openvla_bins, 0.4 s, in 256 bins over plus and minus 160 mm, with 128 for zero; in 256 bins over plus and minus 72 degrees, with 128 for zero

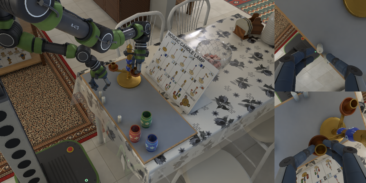R -9 -123 1434, -19 60 77, -17 -80 58, 17, tips 0 -19 144, 12 15 146, -12 16 146. L -205 -21 1448, -3 69 72, 98 18 -13, 29, tips 0 23 146, 12 -23 147, -12 -23 147. Base. Camera 1892, 3 -69 -72

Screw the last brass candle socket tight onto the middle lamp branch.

127 128 128 125 186 188 4 128 125 129 128 130 129 128 130 128 128 128 128 128 128 128 59 128 128 128 128 128 128 128 128 128 128 128 128
